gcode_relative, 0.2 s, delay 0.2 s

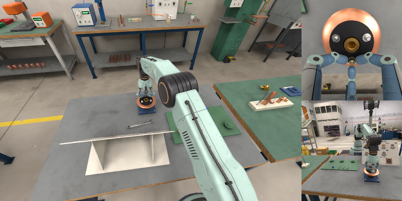R 661 118 950, 1 0 -100, 54 84 0, 19, tips 0 -18 133, 15 9 132, -15 9 132. Base. Camera 49 195 1551, 67 -13 -73, -18 -98 0

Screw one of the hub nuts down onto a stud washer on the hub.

G91 G1 X0.0 Y0.0 Z0.0 A-0.1 B0.1 C25.0 S19.2
